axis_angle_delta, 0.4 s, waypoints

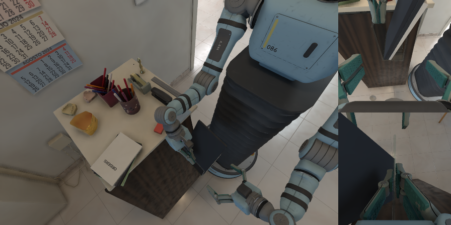R 474 -45 986, 3 56 -83, 99 -10 -3, 4. L 446 86 964, -7 -82 -56, -100 9 0, 120. Camera 624 60 1661, -31 -41 -86, -71 70 -8

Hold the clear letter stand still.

right position: -0.4 0.4 -0.5; rotation: 0.17 0.19 0.97 1.7; gripper: 0.1
left position: 0.0 0.0 0.0
